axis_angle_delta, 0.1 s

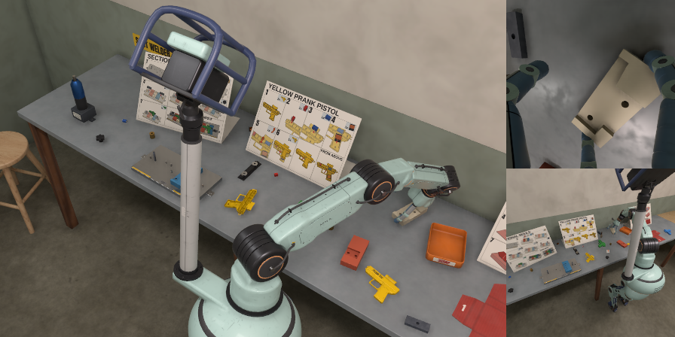R 629 -185 34, 16 44 -88, -30 -83 -47, 126, tips 0 -62 149, 68 34 148, -68 34 148. Base. Camera -757 -507 1444, 59 43 -68, 59 -81 0

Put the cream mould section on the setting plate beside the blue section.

position: 0.0 0.0 0.1; rotation: -0.94 0.34 0.10 0.1; gripper: 11.2; thumb: 0.0 0.0 0.0; index: -1.6 -0.3 0.4; middle: 1.6 -0.4 0.4
